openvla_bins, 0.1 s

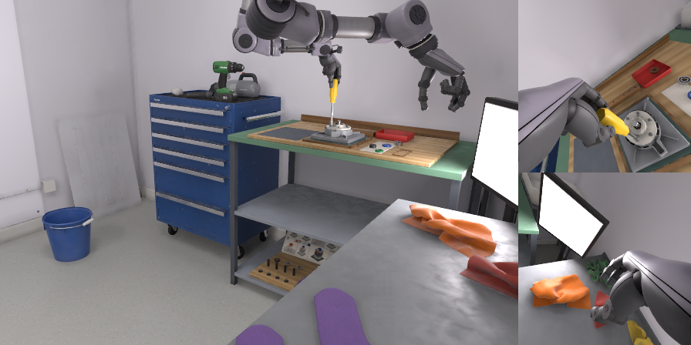R 442 -165 1006, -1 96 29, 100 2 -2, 53, tips 15 13 124, 24 81 125, 5 81 126, -11 40 66, -27 38 59. L 322 -382 1777, 1 95 31, -58 26 -78, 19, tips 15 -28 124, 22 -63 126, 5 -60 125, -12 -43 56, -28 -40 51. Base. Camera 1243, 1 -96 -29

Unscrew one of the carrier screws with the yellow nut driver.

128 128 128 128 128 128 141 128 128 128 128 128 128 128 128 128 128 128 128 128 128 128 128 128 128 128 84 115 11 128 128 128 128 128 128 128 128 128 128 128 128 128 128 128 128 128 128
